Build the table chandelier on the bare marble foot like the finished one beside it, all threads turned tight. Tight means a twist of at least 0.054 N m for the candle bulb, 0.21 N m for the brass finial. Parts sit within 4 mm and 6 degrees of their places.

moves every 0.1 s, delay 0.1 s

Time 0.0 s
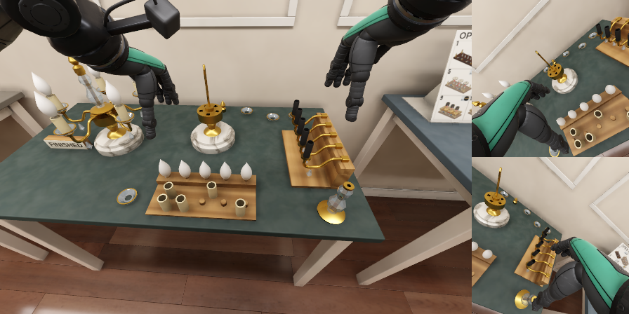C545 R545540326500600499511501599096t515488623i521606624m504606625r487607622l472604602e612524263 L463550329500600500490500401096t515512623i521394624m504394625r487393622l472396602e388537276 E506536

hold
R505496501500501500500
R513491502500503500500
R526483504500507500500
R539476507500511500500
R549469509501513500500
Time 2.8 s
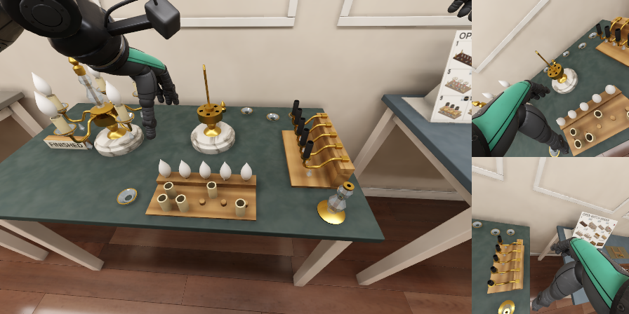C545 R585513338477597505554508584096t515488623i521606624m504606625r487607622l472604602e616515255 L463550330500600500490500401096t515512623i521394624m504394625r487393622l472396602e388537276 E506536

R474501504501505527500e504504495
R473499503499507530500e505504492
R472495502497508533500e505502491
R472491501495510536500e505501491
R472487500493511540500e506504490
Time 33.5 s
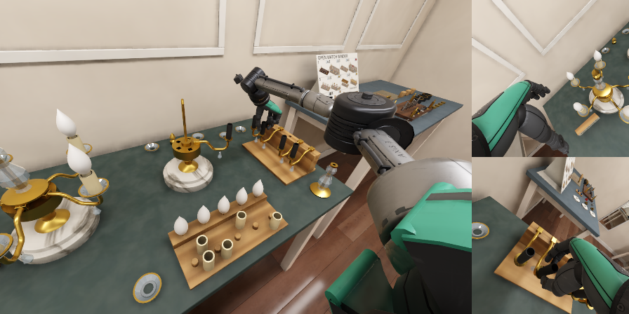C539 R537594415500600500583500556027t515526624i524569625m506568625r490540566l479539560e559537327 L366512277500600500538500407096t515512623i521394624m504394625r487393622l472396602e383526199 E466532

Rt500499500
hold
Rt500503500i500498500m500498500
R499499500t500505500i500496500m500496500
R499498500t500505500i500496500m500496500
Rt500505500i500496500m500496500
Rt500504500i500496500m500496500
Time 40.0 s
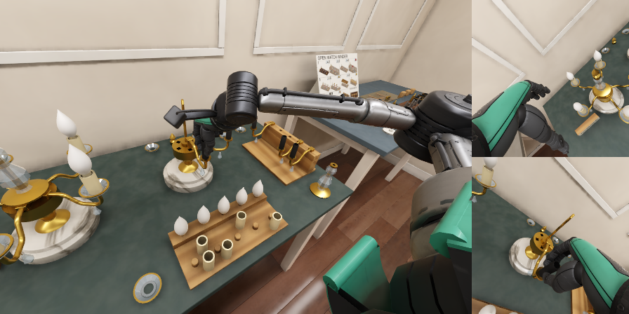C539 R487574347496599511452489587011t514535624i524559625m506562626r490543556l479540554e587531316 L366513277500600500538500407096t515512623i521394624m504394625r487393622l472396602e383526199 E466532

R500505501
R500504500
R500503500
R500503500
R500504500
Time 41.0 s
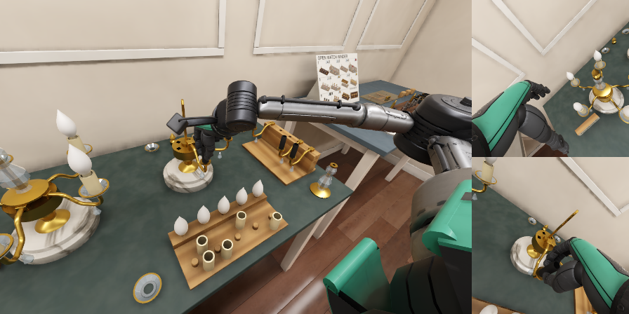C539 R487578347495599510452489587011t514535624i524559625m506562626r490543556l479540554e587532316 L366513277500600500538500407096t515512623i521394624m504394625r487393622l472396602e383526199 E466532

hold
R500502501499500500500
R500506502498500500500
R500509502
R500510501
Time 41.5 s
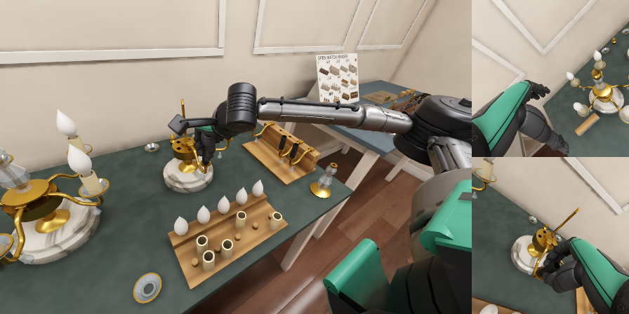C539 R487580348495600508452491587011t514535624i524559625m506562626r490543556l479540554e588532316 L366513277500600500538500407096t515512623i521394624m504394625r487393622l472396602e383526199 E466532

R500509500
R500507499
hold
hold
hold
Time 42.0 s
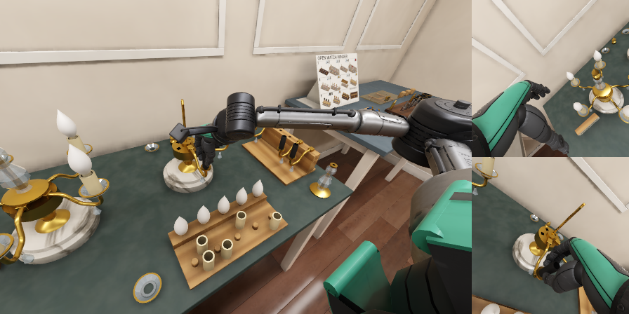C539 R487583348495600508452491587011t514535624i524559625m506561625r490543556l479540554e587534316 L366513277500600500538500407096t515512623i521394624m504394625r487393622l472396602e383526199 E466532

Rt501507498i499496499m500496499l500499501
R500499501t500501500i500501500m500500501l500500501
R500498501t500499500m500501500l500501500
R500496501t500499500i500502500m500502500l500501499
R500490500t500499499i500502500m500502499
R501481500t500498500i500503500m500503500
R504469502t501491500i500508500m500508500r500498504l501499502
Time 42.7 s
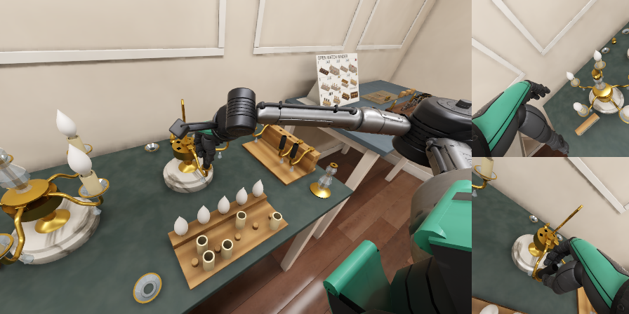C539 R487580348495600508452491587017t514531624i524562625m506564626r490543556l478540554e588533316 L366513277500600500538500407096t515512623i521394624m504394625r487393622l472396602e383526199 E466532

R510462508499501500500t501486500i500513500m500512500r500499503l501498503e504489496
R525468520499505499500t501483500i500517500m500515499r500498507e514492490
R539480532499507499500t500483500i500518500m500516499r500499504l500500502
R548493540498509499500t500486500i500514500m500513500r499500504l500500502
R550500541498509500500r500500502
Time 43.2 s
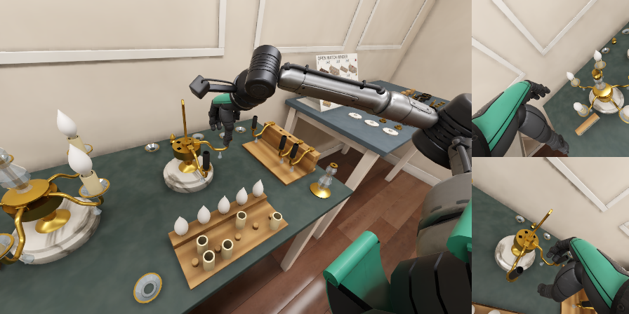C539 R499567358496600507458492591059t515510624i524584625m506584625r490541562l479539557e593530312 L366513277500600500538500407096t515512623i521394624m504394625r487393622l472396602e383526199 E466532

R549503541499509499500r500500502l500500502
R548505541499509499500r500500502
R548507541499510499500r500500502
R549508541499510500500r500499501
R549509541499509500500
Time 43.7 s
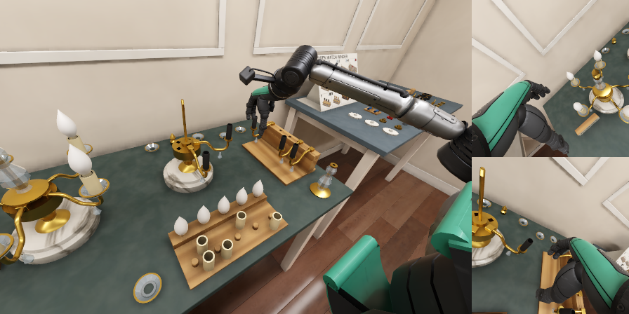C539 R524569379498600504474495597070t515504624i524589625m506589625r490541566l478539560e601533305 L366513277500600500538500407096t515512623i521394624m504394625r487393622l472396602e383526199 E466532

R549510541499509499500
R549511540499510499500
R548511540499510499500
R547511540499509500500
R545510539499508500500
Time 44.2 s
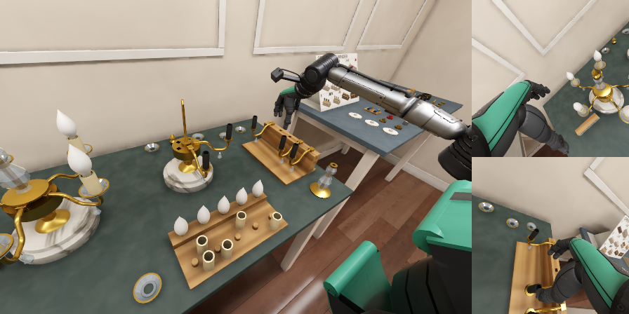C539 R550575399499600501490499600070t515504624i524589625m506589625r490540566l478539560e602534304 L366513277500600500538500407096t515512623i521394624m504394625r487393622l472396602e383526199 E466532

R538509532500507499500
R529507525500506499500e491497509
R519504517500504500500e493496508
R512500511500503500500
R507500505
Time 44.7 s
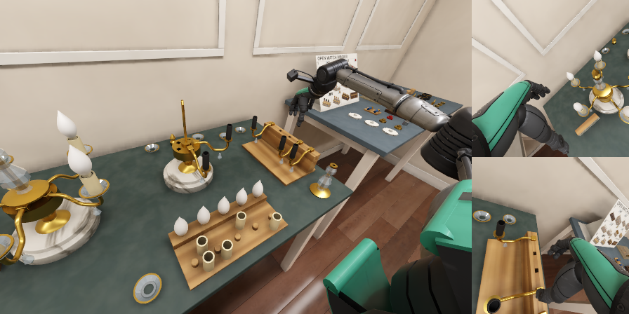C539 R566579413499600499501501600070t515504624i524589625m506589625r490540566l478539560e597533309 L366513277500600500538500407096t515512623i521394624m504394625r487393622l472396602e383526199 E466532

R502499502
hold
hold
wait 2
B500498503
B498494510
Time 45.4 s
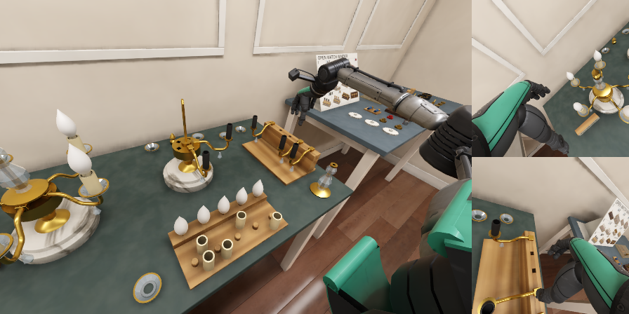C539 R567578414500600500502500600070t515504624i524589625m506589625r490540566l478539560e596533309 L366513277500600500538500407096t515512623i521394624m504394625r487393622l472396602e383526199 E466532

B495486522
B493478534
B491471546
B490465555
B488459564
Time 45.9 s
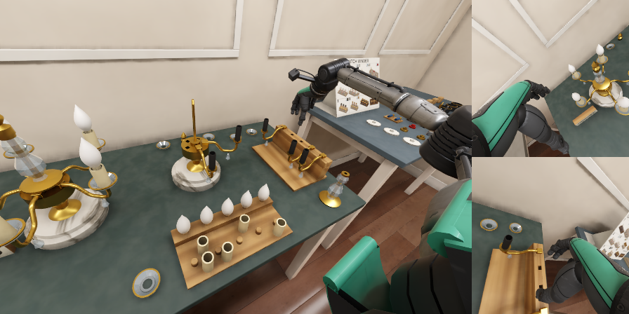C539 R567578414500600500502500600070t515504624i524589625m506589625r490540566l478539560e596533307 L366513277500600500538500407096t515512623i521394624m504394625r487393622l472396602e381526202 E466532

B488455571
B487452577
B486449581
B486447583
B486447582
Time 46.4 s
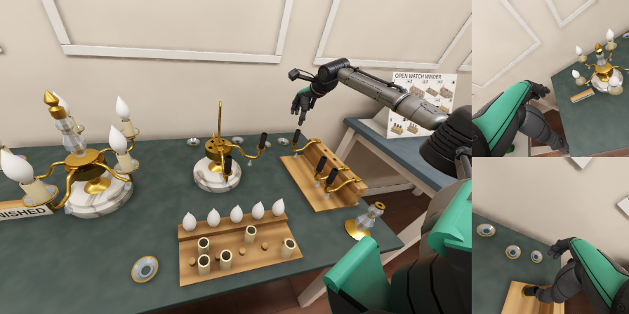C539 R567578414500600500502500600070t515504624i524589625m506589625r490540566l478539560e596533306 L366513277500600500538500407096t515512623i521394624m504394625r487393622l472396602e380526203 E466532

B486449580
B487451577
B488455572
B489459564
B489465556
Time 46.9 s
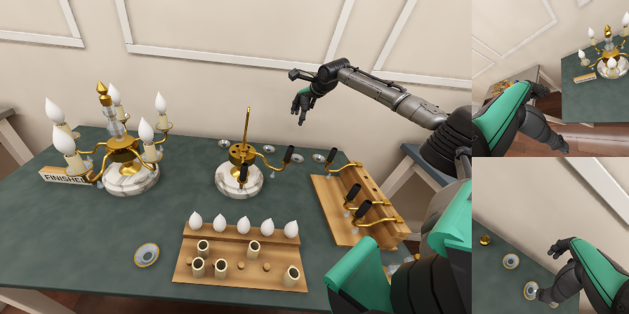C539 R567578414500600500502500600070t515504624i524589625m506589625r490540566l478539560e596533307 L366512277500600500538500407096t515512623i521394624m504394625r487393622l472396602e381526202 E466532

B491471546
B493478535
B496486523
B498493511
hold
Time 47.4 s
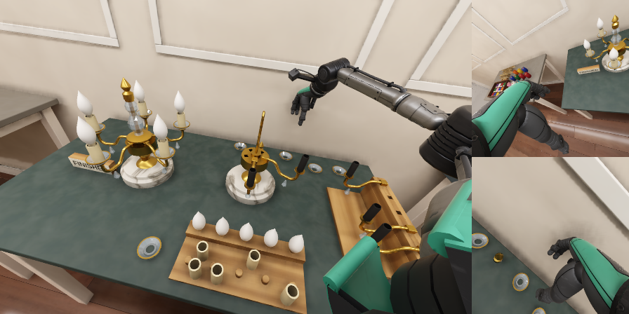C539 R567579414500600500502500600070t515504624i524589625m506589625r490540566l478539560e596533309 L366512277500600500538500407096t515512623i521394624m504394625r487393622l472396602e382526200 E466532

hold
hold
hold
hold
hold
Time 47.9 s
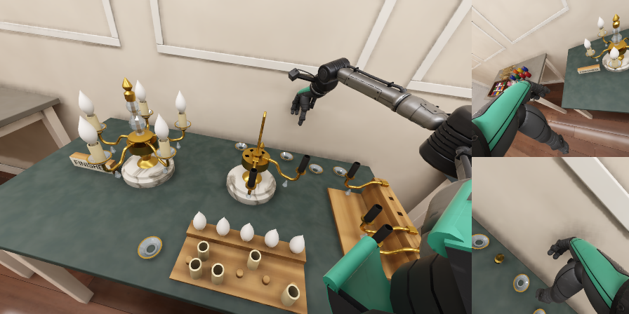C539 R567578414500600500502500600070t515504624i524589625m506589625r490540566l478539560e596533309 L366513277500600500538500407096t515512623i521394624m504394625r487393622l472396602e383526200 E466532

hold
hold
R502506499
R504515498
R505529497
R504540498
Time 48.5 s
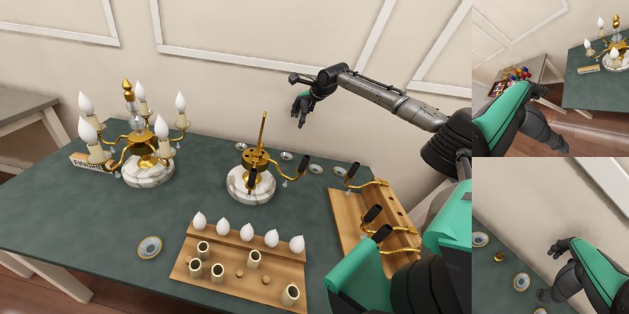C539 R568581413500600500502500600070t515504624i524589625m506589625r490540566l478539560e597534309 L366512277500600500538500407096t515512623i521394624m504394625r487393622l472396602e383526199 E466532

R503550499
R502555500501500500500
R501553500
R500546500
R500534500
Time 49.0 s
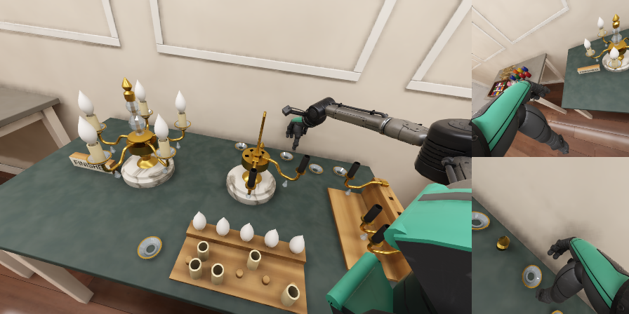C539 R569608413500600500501500600070t515504624i524589625m506589625r490540566l478539560e596538310 L366512277500600500538500407096t515512623i521394624m504394625r487393622l472396602e383526199 E466532

R500523500
R500511500
hold
hold
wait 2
R500506499t500503500i500497500m500497500
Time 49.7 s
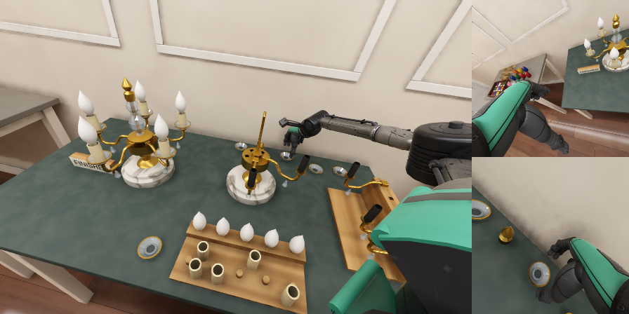C539 R569617413500600500501500600070t515504624i524589625m506589625r490540566l478539560e593540311 L366512277500600500538500407096t515512623i521394624m504394625r487393622l472396602e383526199 E466532

R500513499t500505500m500498499
R500518500t500503500m500498500
R499517500
R500514500e494501505
R500509500
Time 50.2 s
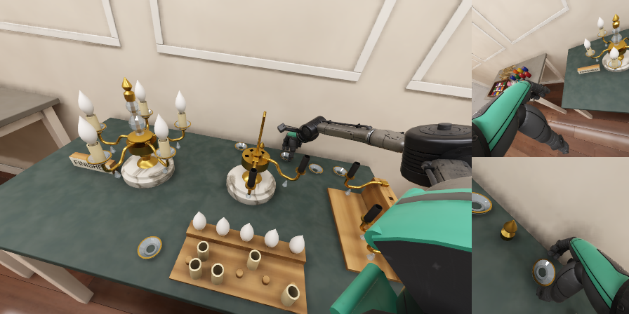C539 R569623413500600500501500600064t515508624i524587625m506587625r490540566l478539560e592542313 L366512277500600500538500407096t515512623i521394624m504394625r487393622l472396602e383526199 E466532

R499503500500500500500
hold
R501500500
hold
hold
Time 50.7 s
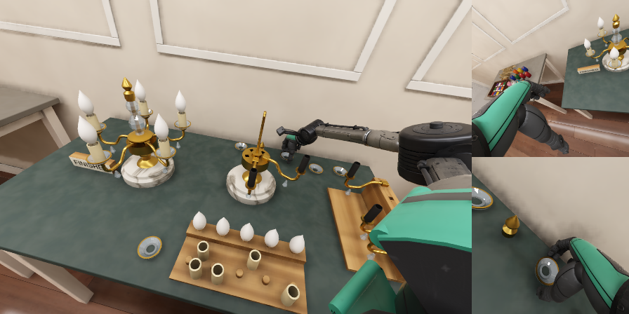C539 R569625412500600500501500600064t515507624i524587625m506587625r490540566l478539560e590542314 L366512277500600500538500407096t515512623i521394624m504394625r487393622l472396602e383526199 E466532

Rt500503500i500497500m500497500
Rt500505500i500495500m500495500
Rt500505500i500495500m500495500
Rt500505500i500495500m500495500
Rt500504500i500495500m500495500
Rt500500501i500499500m500499500
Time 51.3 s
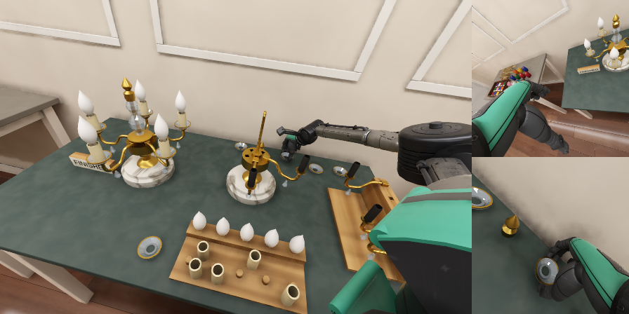C539 R569625413500600500501500600054t515512624i524581625m506581626r490540566l478539560e590542314 L366512277500600500538500407096t515512623i521394624m504394625r487393622l472396602e383526199 E466532

Rt500505500i500499500m500499499l501500499
Rt501510499i500497500m500497499r500500497l501500497
R500498500t501513499i499495500m500495499
R500490500t501510499r500500497l501500497
R498480500t500511499i499492499m500493499r500500497l501501497
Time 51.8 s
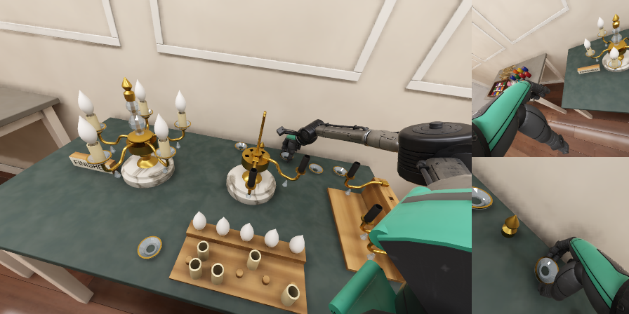C539 R569625413500600500501500600051t515514625i524580626m506580625r490540564l479539558e590542314 L366512277500600500538500407096t515512623i521394624m504394625r487393622l472396602e383526199 E466532

R490467500500497500500r500500497
R478457501500492500500r500500497l500500498
R464455501500486500500t501512498i500494499r500500497l500500498
R451459501500481500500
R442464500500476500500
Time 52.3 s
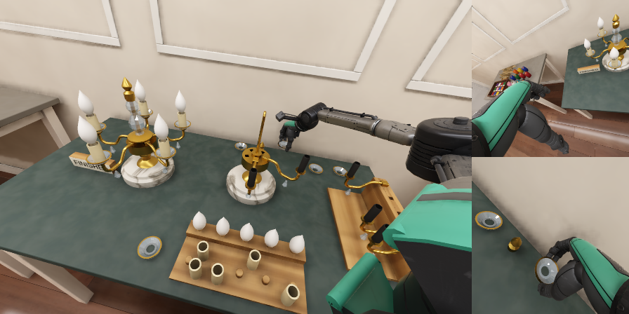C539 R561609413500600500491500600050t515514625i524579625m506579625r490540559l479539553e593538312 L366512277500600500538500407096t515512623i521394624m504394625r487393622l472396602e383526200 E466532

R439467498499473500500r499501498l500501499
R440470494499471499500e479493514
R440471491500469500500e479492512
R442473485500467500500i499494500r500502499l500501499
R445475480500465500500
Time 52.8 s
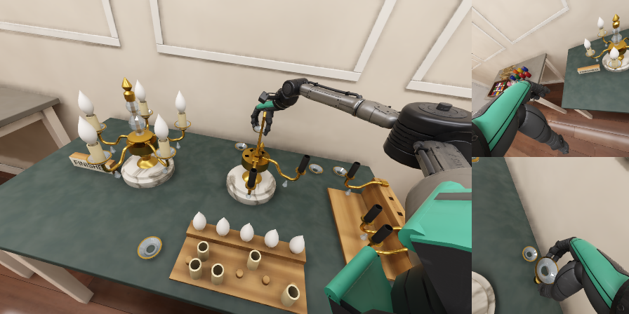C539 R534594412501600499451501587050t515514624i524579625m506579625r490541557l479541552e584535318 L366512277500600500538500407096t515512623i521394624m504394625r487393622l472396602e383526199 E466532

R451476475500464500500
R459478471500463500500
R468480465500463500500
R475482460500464500500
R483484455500464499500e500495500
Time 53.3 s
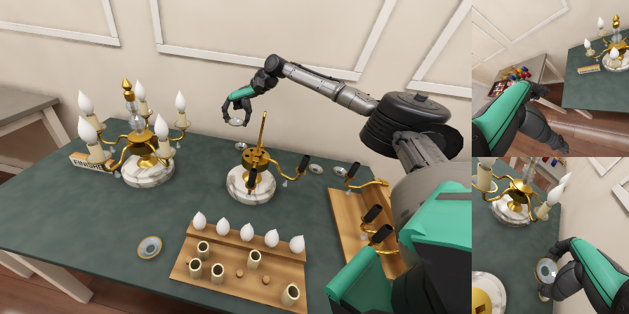C539 R508581400501600500409501541050t515514624i524579626m506579625r490542556l478541551e575534322 L366512277500600500538500407096t515512623i521394624m504394625r487393622l472396602e383526199 E466532

R491485451500463499500e504496498
R500487445500463499500e512497495
R507488441499464499500e518498491
R514490437499465499500
R519490436499467499500
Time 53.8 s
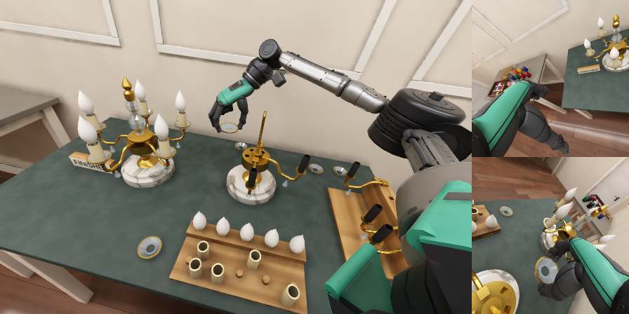C539 R502573375502600502403502478050t515514624i524579626m506579625r490542556l478541551e579532320 L366512277500600500538500407096t515512623i521394624m504394625r487393622l472396602e383526199 E466532

R525494436499469499500
R528496439499472499500
R526498449499477499500
R521499460499483499500
R516502473499489499500
